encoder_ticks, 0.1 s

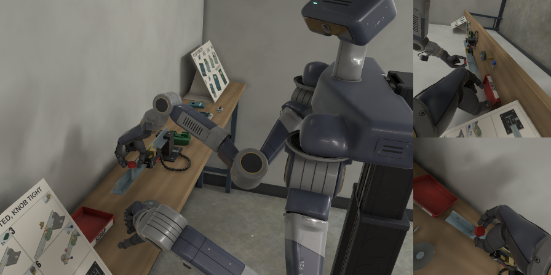R joints -54 66 61 81 -47 -77 -17, 600 -43 136, -1 1 -100, 100 7 -1, 30, tips 16 24 124, 24 69 126, 6 69 125, -10 40 61, -22 39 55. L joints 85 41 -73 110 79 -71 -96, 479 248 114, 71 0 -71, -2 100 -2, 20, tips 15 -22 124, 15 -71 125, 7 -44 74, -10 -40 66, -21 -39 59. Torso joints 596. Base. Camera 157 867 721, 20 -88 -44, -97 -24 5
1438,2795,2740,2967,1508,1172,1853,30,16,24,124,24,69,126,6,69,125,-10,40,61,-22,39,55,3012,2510,1221,3298,2944,1243,955,20,15,-22,124,15,-71,125,7,-44,74,-10,-40,66,-21,-39,59,596,0,0,2048

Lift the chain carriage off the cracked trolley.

1400,2811,2723,2897,1275,1195,2236,30,16,24,124,24,69,125,6,68,125,-10,40,63,-22,39,57,3012,2510,1221,3298,2944,1244,955,20,15,-22,124,15,-71,125,7,-44,74,-10,-40,66,-22,-39,59,596,0,0,2048
